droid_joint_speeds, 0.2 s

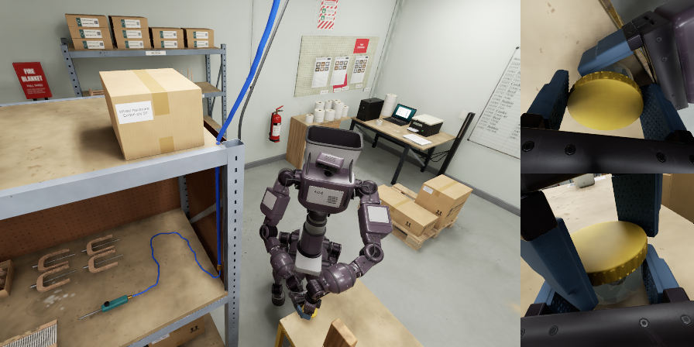R joints 28 14 -41 72 -120 -13 -35, 656 3 795, 84 55 -1, 55 -84 1, 66. L joints 71 20 -70 62 -110 77 -41, 660 -4 827, -1 -4 -100, -100 9 1, 76. Torso joints 243. Camera 1471 -147 2113, -83 -16 -54, -23 97 6

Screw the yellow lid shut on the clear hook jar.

[0.00, 0.00, 0.00, 0.00, 0.00, 0.00, 0.00, 0.47, 0.00, 0.00, 0.00, 0.00, 0.00, 0.00, 0.00, 0.06, 0.000]
